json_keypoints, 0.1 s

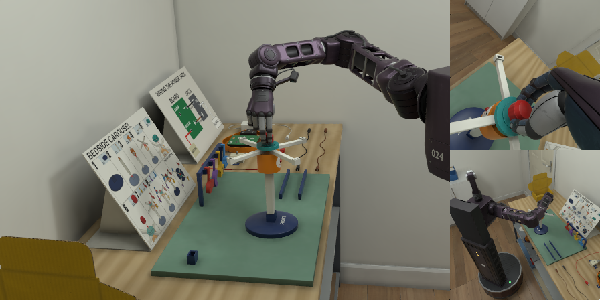R 322 -395 266, 0 0 -100, 62 79 0, 23, tips 12 21 104, 20 56 105, 6 56 105, -8 34 49, -18 33 45. Base. Camera 1028 799 730, -41 -85 -34, -88 46 -7
{"arm": {"points": [322.4, -394.8, 385.9, 309.1, -412.0, 266.0, 335.4, -378.4, 265.9], "thumb": [12.5, 20.8, 104.1], "index": [19.7, 56.1, 105.2], "middle": [5.6, 56.3, 105.1], "ring": [-8.3, 33.6, 49.4], "little": [-18.0, 33.4, 44.6]}, "base": [0.0, 0.0, 0.000]}

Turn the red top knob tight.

{"arm": {"points": [322.0, -395.1, 385.6, 309.7, -402.1, 265.6, 333.8, -388.4, 265.6], "thumb": [13.5, 32.3, 101.6], "index": [19.2, 50.6, 103.7], "middle": [5.4, 50.4, 103.1], "ring": [-8.3, 34.1, 48.3], "little": [-17.7, 33.8, 44.0]}}
